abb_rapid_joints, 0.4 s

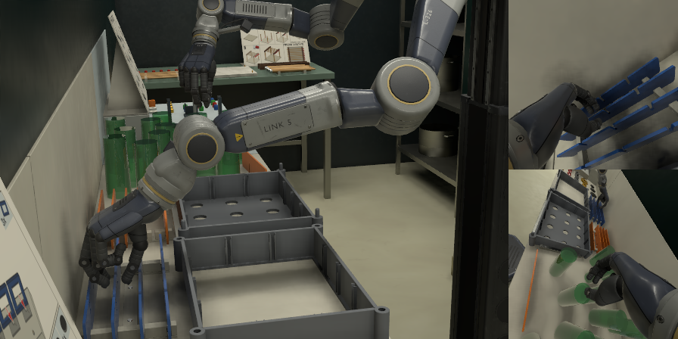R joints 74 55 -71 78 86 -84 -68, 463 -345 193, 0 0 -100, 42 91 0, 14, tips 15 32 125, 24 61 125, 6 61 125, -10 40 66, -21 39 60. L joints 35 45 -51 43 37 -36 -4, 668 327 60, 9 0 -100, -100 0 -9, 16, tips 15 -32 124, 23 -62 125, 6 -62 125, -10 -40 66, -22 -39 60. Torso joints 722. Base. Camera 609 1262 475, -15 -95 -27, -99 17 -3
T_ROB_R: MoveAbsJ [73.7,55.2,-71.3,78.3,86.3,-84.2,-68.3], vmax, fine, tool0;
T_ROB_R: g_MoveTo 14.2;
T_ROB_R: Set_thumb [15.2,32.1,124.7];
T_ROB_R: Set_index [23.7,61.1,125.0];
T_ROB_R: Set_middle [6.1,61.5,125.0];
T_ROB_R: Set_ring [-9.7,40.3,66.3];
T_ROB_R: Set_little [-20.9,39.3,59.7];
T_ROB_L: MoveAbsJ [35.5,45.3,-51.0,43.4,37.1,-36.2,-4.2], vmax, fine, tool0;
T_ROB_L: g_MoveTo 15.7;
T_ROB_L: Set_thumb [15.4,-31.5,123.8];
T_ROB_L: Set_index [23.3,-62.2,125.4];
T_ROB_L: Set_middle [6.1,-62.3,125.0];
T_ROB_L: Set_ring [-9.7,-40.2,65.7];
T_ROB_L: Set_little [-21.7,-39.4,59.5];
Set_torso [722.0];
Set_base [0.0,0.0,0.0];

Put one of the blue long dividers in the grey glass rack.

T_ROB_R: g_MoveTo 14.1;
T_ROB_R: Set_thumb [15.3,32.2,124.8];
T_ROB_R: Set_index [23.7,61.3,125.1];
T_ROB_R: Set_middle [6.0,61.7,125.1];
T_ROB_R: Set_ring [-9.7,40.3,65.5];
T_ROB_R: Set_little [-21.5,39.4,59.7];
T_ROB_L: MoveAbsJ [34.6,44.9,-50.7,40.8,38.0,-33.8,-5.6], vmax, fine, tool0;
T_ROB_L: g_MoveTo 15.5;
T_ROB_L: Set_thumb [15.5,-31.3,123.9];
T_ROB_L: Set_index [23.3,-62.4,124.9];
T_ROB_L: Set_middle [6.2,-62.7,125.0];
T_ROB_L: Set_ring [-9.7,-40.2,66.2];
T_ROB_L: Set_little [-21.0,-39.4,59.6];
Set_base [0.0,-0.1,0.0];
